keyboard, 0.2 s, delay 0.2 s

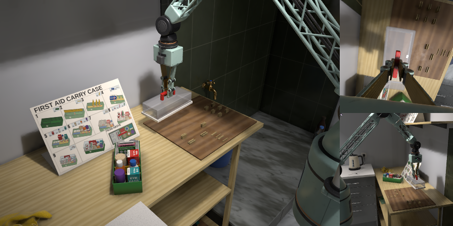R -13 667 1291, -1 100 0, 73 1 -68, 14. Camera 847, 0 52 85, 100 0 0

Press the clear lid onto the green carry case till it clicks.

> a21 r6 s49 q6 x14
